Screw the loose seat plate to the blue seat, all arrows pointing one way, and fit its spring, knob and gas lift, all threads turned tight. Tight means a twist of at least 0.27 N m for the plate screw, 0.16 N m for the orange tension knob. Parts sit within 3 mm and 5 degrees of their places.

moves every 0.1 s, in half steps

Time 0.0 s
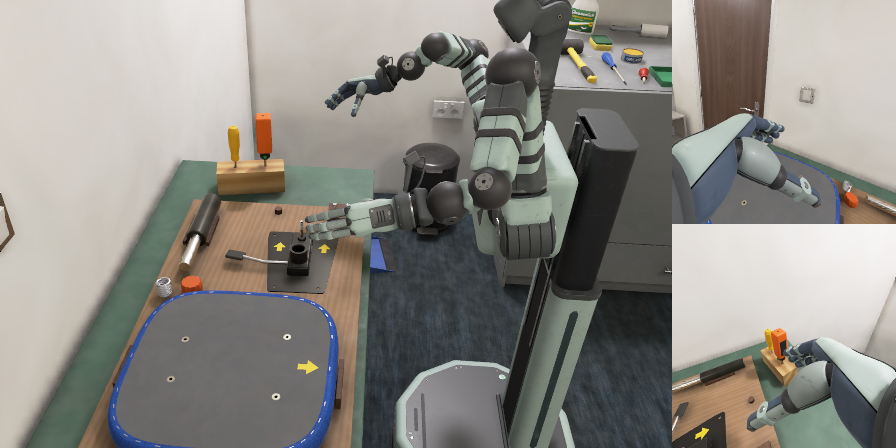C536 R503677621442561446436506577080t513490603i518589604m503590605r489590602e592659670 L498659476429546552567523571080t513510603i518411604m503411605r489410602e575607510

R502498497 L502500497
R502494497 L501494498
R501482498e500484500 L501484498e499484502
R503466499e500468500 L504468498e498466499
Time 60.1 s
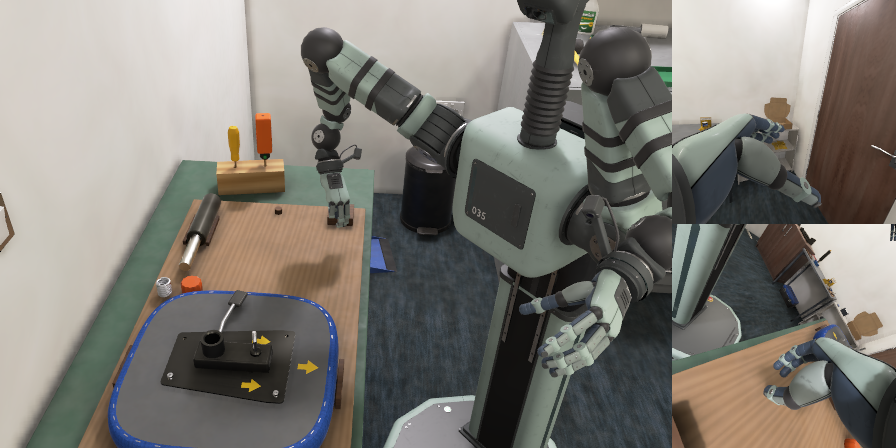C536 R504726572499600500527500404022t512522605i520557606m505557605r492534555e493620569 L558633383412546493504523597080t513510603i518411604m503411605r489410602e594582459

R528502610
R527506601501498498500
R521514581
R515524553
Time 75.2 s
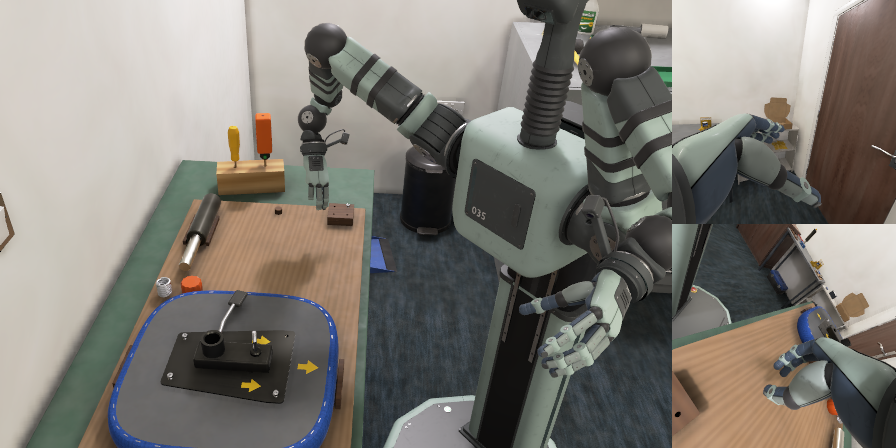C536 R493719579499600501514501401022t513522605i520557605m505557605r492534555e495617570 L558633383412546493504523597080t513510603i518411604m503411605r489410602e594582459

R562528591501486498500
R560528590503486499500e515544560
R559528589502486501500e526538565
R552532575500488500500e528540559
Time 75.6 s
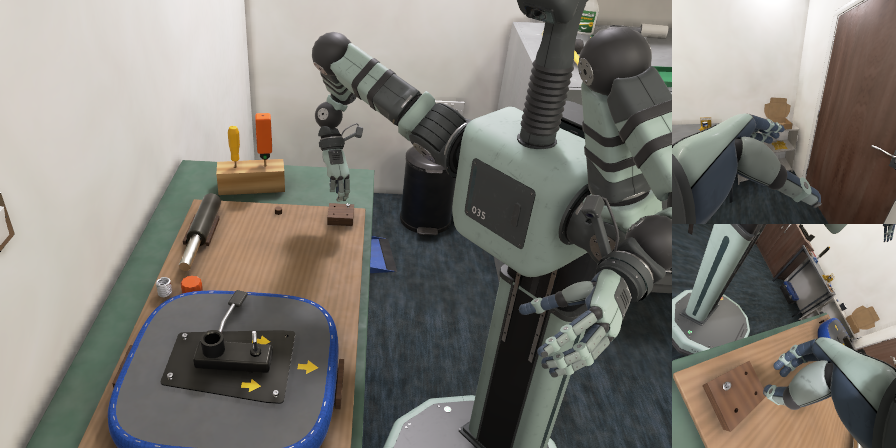C536 R503724596499600501522501403022t513522605i520557605m505557605r492534555e498626583 L558633383412547493504523597080t513510603i518411604m503411605r489410602e594581458

R539538557500490500500e520546546
R523538534e512538529
R510532514
R503522499
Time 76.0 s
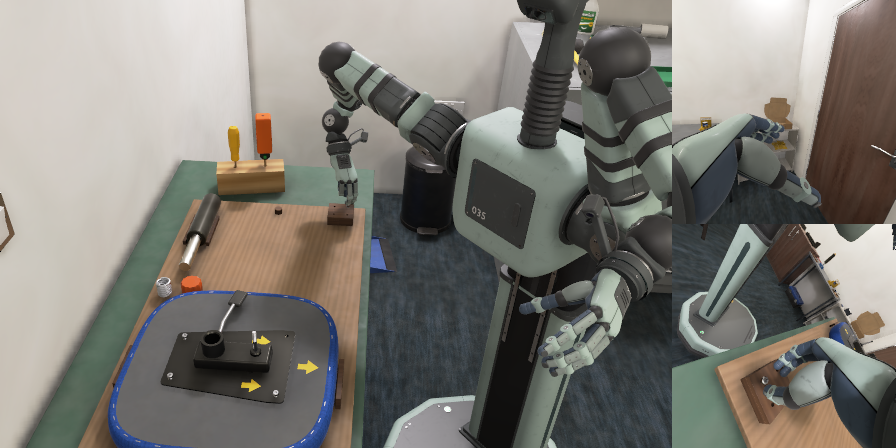C536 R509733604499600501527501404022t513522605i520557605m505557605r492534555e501634590 L558633383412546493504523597080t513510603i518411604m503411605r489410602e594582458

R501508498
hold
R503498499500498500500
hold
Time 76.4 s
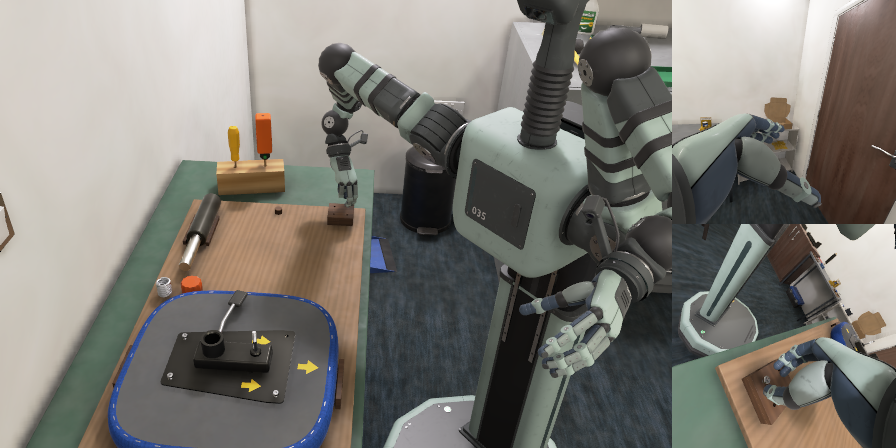C536 R509733604499600501527501404022t513522605i520557605m505557605r492534555e501635590 L558633382412547493504523597080t513510603i518411604m503411605r489410602e594582458

hold
R503502499
R506506499
R507508500
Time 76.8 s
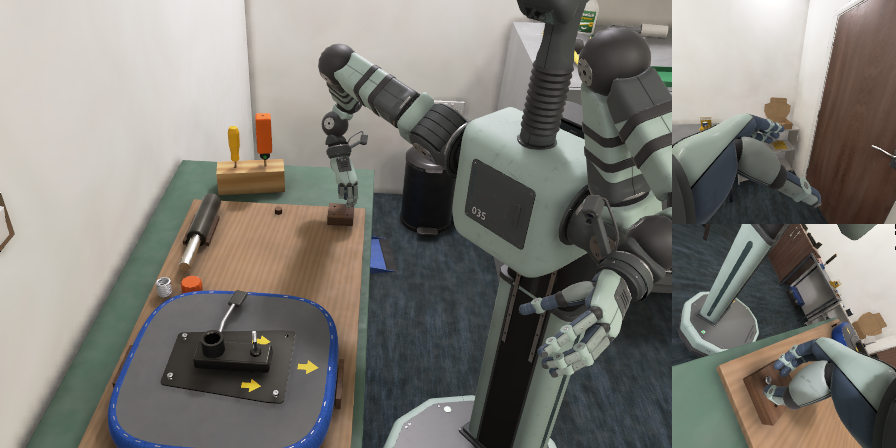C536 R509734604499600501528501404022t513522605i520557605m505557605r492534555e501635591 L558633383412547493504523597080t513510603i518411604m503411605r489410602e594582459

R507510500501500498500
R504510501
R503508499
R503506499
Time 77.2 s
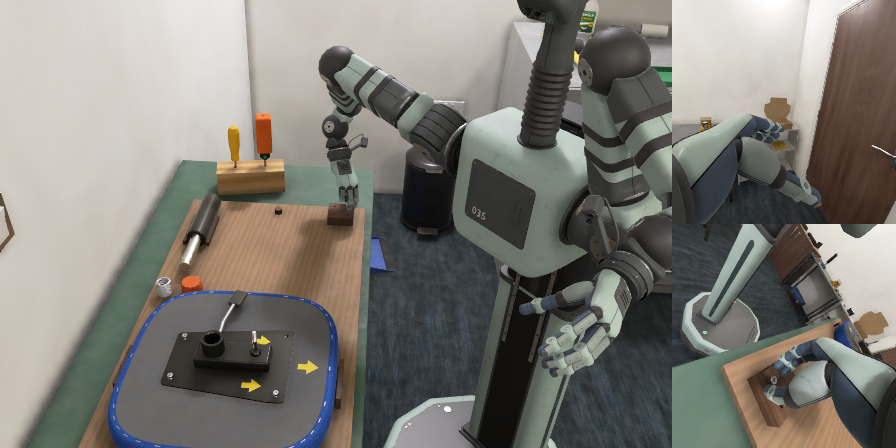C536 R509736604500600501528501404022t513522605i520557605m505557605r492534555e501637591 L558633383412546493504523597080t513510603i518411604m503411605r489410602e594582459

R503506499
R503506499
R503506499
R503498499
hold
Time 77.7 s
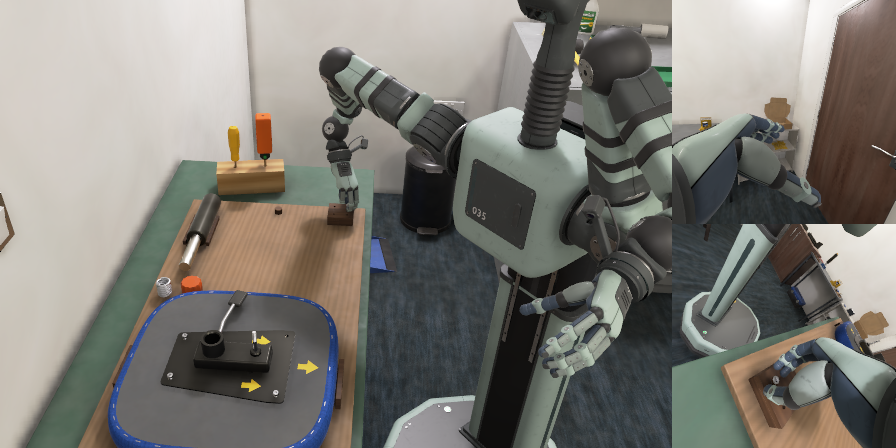C536 R510737604500600501528501404021t513522605i520556605m505557605r492534555e501637591 L558633382412546493504523597080t513510603i518411604m503411605r489410602e594582458

hold
hold
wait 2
Rt499501500i500499500m500499500
Rt499504500i500496500m500496500
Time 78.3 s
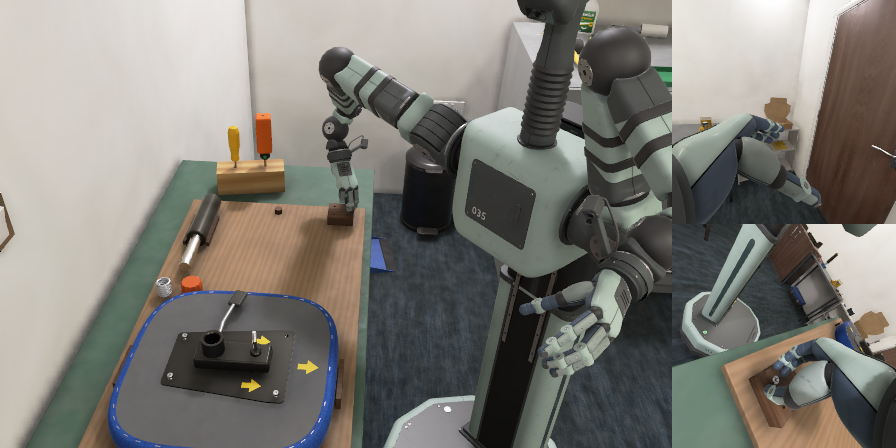C536 R509737604500600501528501404021t513523605i520556605m505556605r492534555e501637591 L558633383412546493504523597080t513510603i518411604m503411605r489410602e594582459

Rt500505500i500495500m500495500
Rt500505500i500495500m500495500
Rt500505500i500495500m500495500
Rt500504500i500495500m500495500
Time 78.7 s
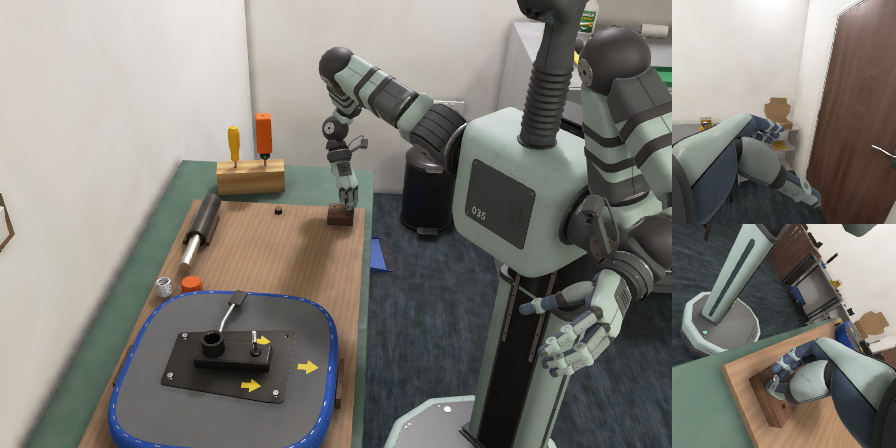C536 R509737604500600501528501404010t513528605i520551605m505551605r492534555e501637591 L558633383412546493504523597080t513510603i518411604m503411605r489410602e594582459

Rt500505500i500495500m500495500
Rt500500499i500495500m500495500
Rt500499500i500494500m500499500
Rt500504499i499499499m500499499
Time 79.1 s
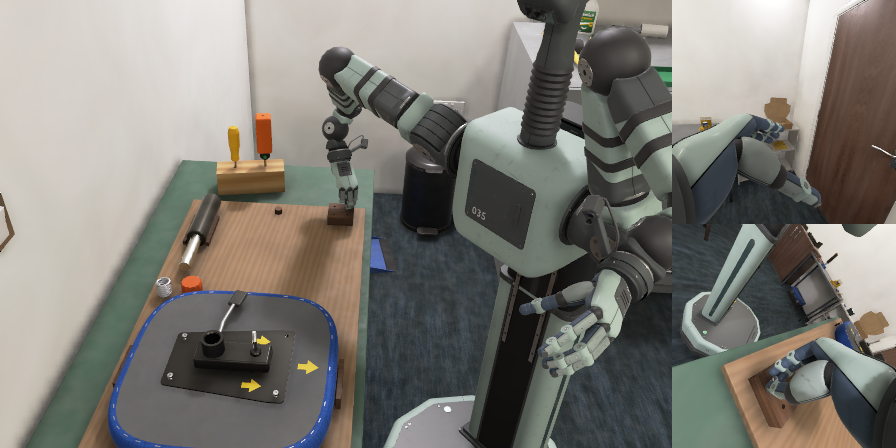C536 R509737604500600501528501404005t513528605i521546606m505546606r492534555e501637591 L558633382412546493504523597080t513510603i518411604m503411605r489410602e594582459

Rt501510498i499499499m500498499r500500499
R503496499t501509498r500500497
R503492499t500506498
R503492499
